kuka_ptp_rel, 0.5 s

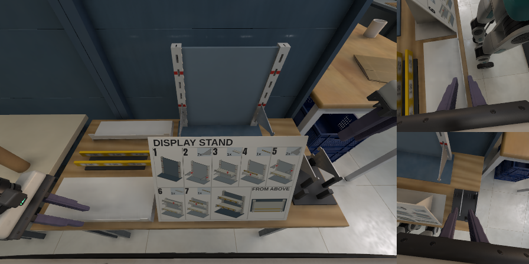R joints 110 85 -96 120 -87 92 -146, 392 -394 274, 18 0 -98, 1 -100 0, 28. L joints 103 107 -126 132 -90 66 -68, 241 333 98, 1 -35 -94, -100 -1 0, 28. Torso joints 388. Base. Head 0 51. Camera 145 0 591, 63 0 -78, 0 -100 0

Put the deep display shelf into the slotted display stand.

R: PTP_REL {A1 0.87, A2 2.25, A3 0.97, A4 0.97, A5 0.68, A6 1.70, A7 -1.19}
L: PTP_REL {A1 -2.98, A2 -1.07, A3 0.22, A4 -0.42, A5 -0.78, A6 -2.89, A7 -0.01}
SET_torso({t1 -1.3})
